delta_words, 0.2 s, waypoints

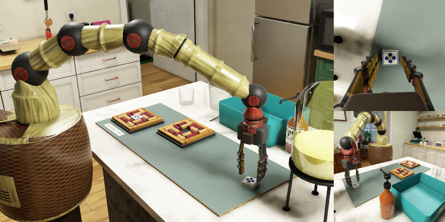R 254 767 1207, 0 100 0, -82 0 58, 58. Base. Camera 832, -2 40 92, 100 5 0

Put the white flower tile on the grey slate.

R left 1 down 8 away 2 tipaway 0 B500500500
